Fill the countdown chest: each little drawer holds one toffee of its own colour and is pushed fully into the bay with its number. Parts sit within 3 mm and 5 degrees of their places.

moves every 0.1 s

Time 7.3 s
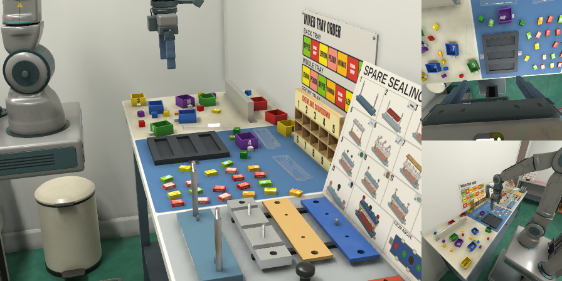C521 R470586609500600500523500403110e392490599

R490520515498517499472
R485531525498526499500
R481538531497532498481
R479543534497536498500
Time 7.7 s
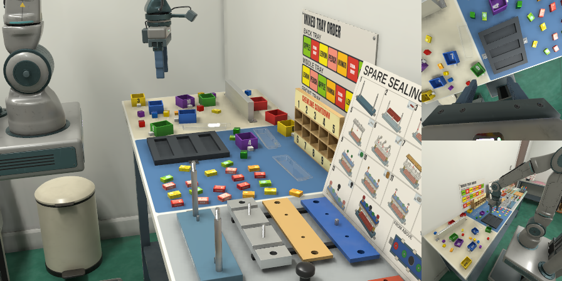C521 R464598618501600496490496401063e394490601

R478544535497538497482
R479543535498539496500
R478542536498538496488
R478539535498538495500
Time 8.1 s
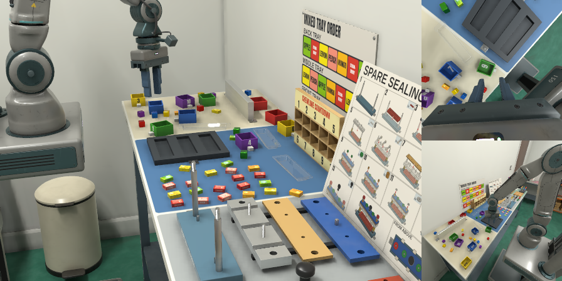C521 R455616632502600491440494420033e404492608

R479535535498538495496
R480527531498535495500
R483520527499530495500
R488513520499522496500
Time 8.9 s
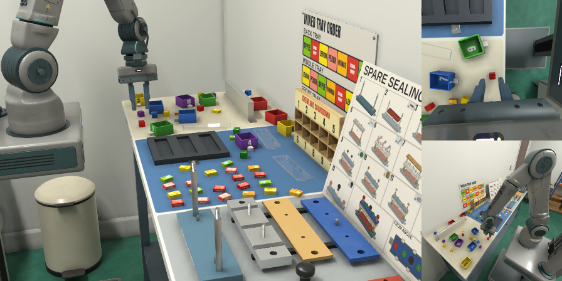C521 R444630649504599485404500471029e411497624

hold
hold
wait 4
R500514498500501500500
R499526497
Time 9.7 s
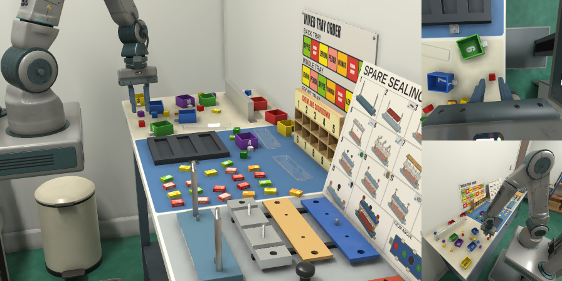C521 R444632648504599485404500471029e412498625

R500528498500501500500
R500520499
R500511499
R500504500
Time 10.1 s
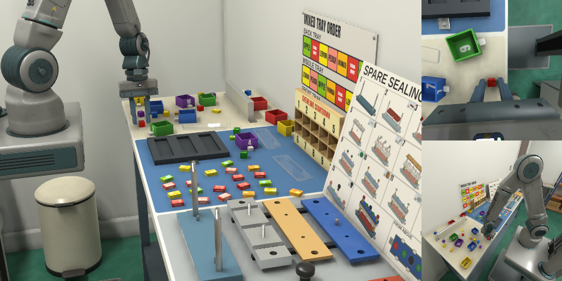C521 R444641648504599485404500472029e417502632

hold
hold
R500500500500500500484
hold
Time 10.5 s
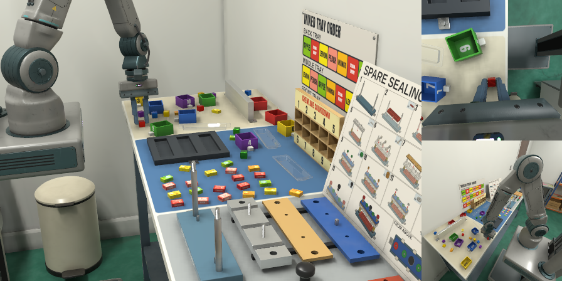C521 R444641648504599485404500472017e417502632

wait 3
R500500500500500500495
hold
hold
R500486500
R503472500500499500500
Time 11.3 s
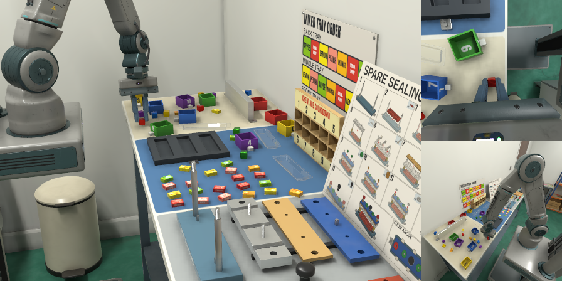C521 R445637648504599485404500472017e416501631

R514461499501493500500
R528459500501486501500
R544464500501479502500
R555473501501473502500
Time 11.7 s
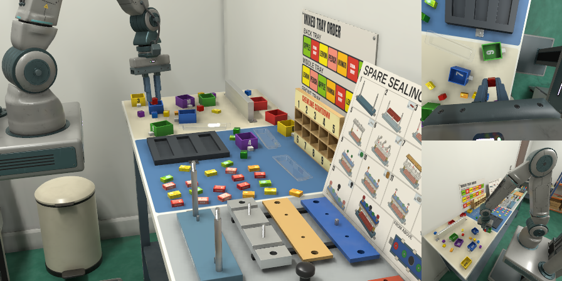C521 R458622648506599488413499451017e411496619

R564485501502469501500
R567493501502467501500
R568498500502466501500
R568500500501466500500
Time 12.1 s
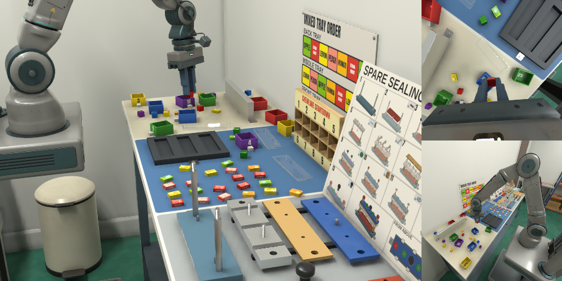C521 R485619649507600494444499417017e424501617

R568500500501466499500
R567500501501466498500
R568500501501466498500
R568501501501466498500
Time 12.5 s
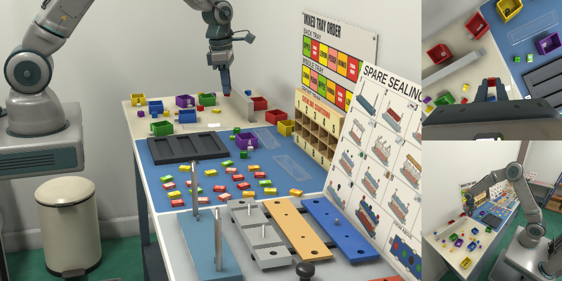C521 R513619650510599500489501401017e441511613

R567504502501466497500
R565508501500467496500
R558513501500471496500
R549517501500476497500
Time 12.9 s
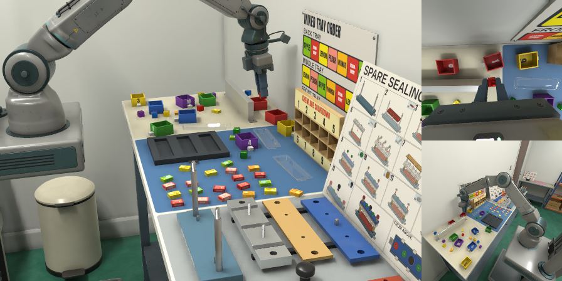C521 R539623651513599506533501405017e458527609

R535516501500482497500e524534496
R523513502500488498500e516525497
R511507501e508513499
R503503501500498499500e502504500
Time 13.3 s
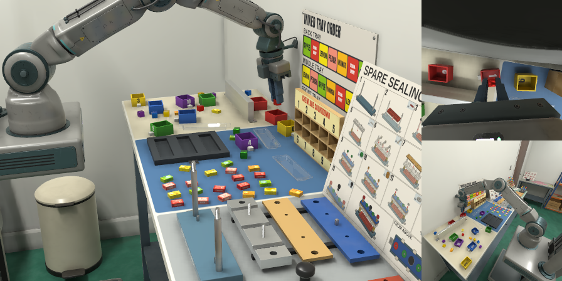C521 R547627651514599508546501411017e466538608

hold
hold
hold
hold
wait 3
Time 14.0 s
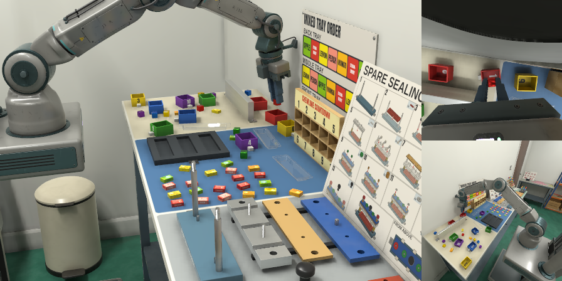C521 R547627651514599508546500411017e466538608

R499509501
R499519502
R499526502
R500526500
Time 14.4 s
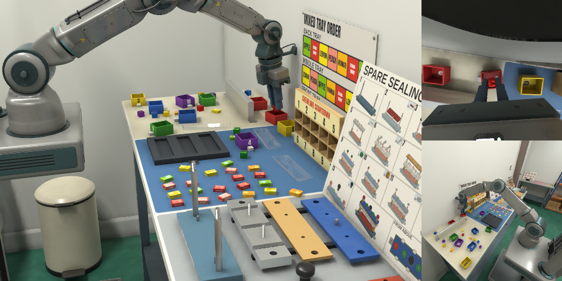C521 R547633652514599508546500411017e467541609

R499521499
R500514500
R500507500
R500502500499499500510
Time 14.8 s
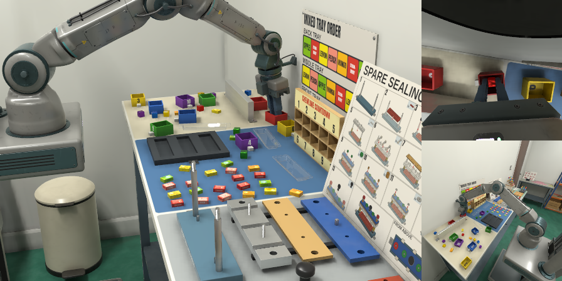C521 R546640652514599508546500411017e469544610

R500501500499499500505
R500501500500500500500
hold
hold
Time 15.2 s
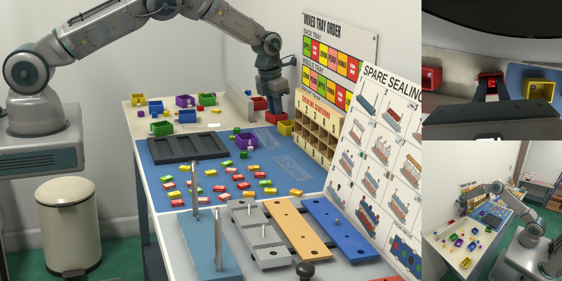C521 R546640652514599507547500412022e469544610

R500499500
hold
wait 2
R500489500500502500500
R499480501500506501500
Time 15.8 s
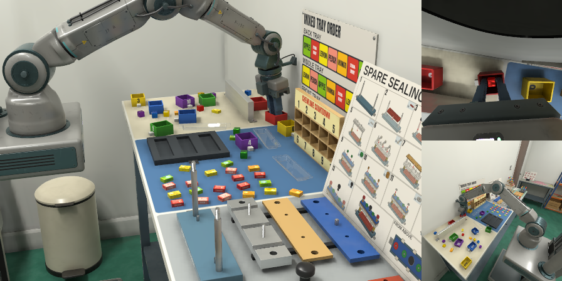C521 R546640652514599507546500411022e468543610

R498481504500515502500
R497490506501524503500
R496496508501531503500
R496497508500535503517
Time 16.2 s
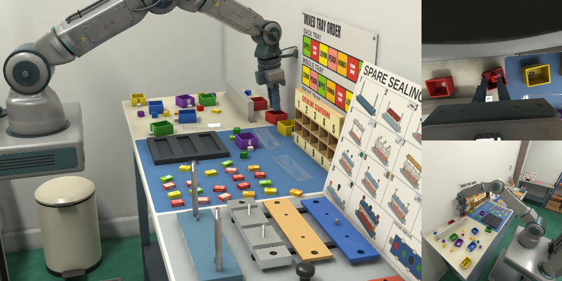C521 R545633654512599504517502401022e466540614

R495499509500537503500
R495500509500537502517
R495499508500536501500
R495498508499536501506e498504517
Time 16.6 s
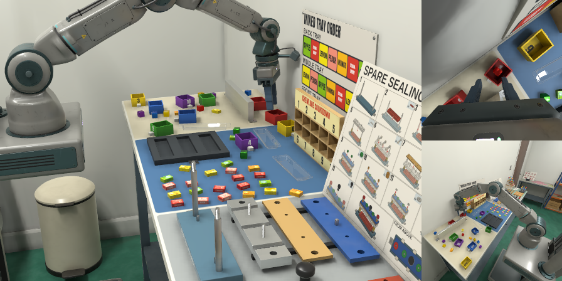C521 R543633657510599498465501406045e464541623

R496499509499537501500
R496499508499536500504
R496499507499532499500
R496499506499527499500
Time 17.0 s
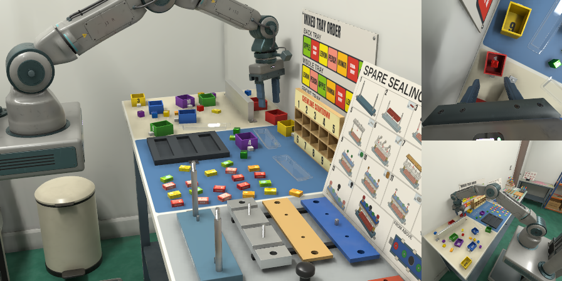C521 R542632660507599493428500431055e463543630

R497500505499521499500
R498500503499514499500
R499499502499507500500
hold
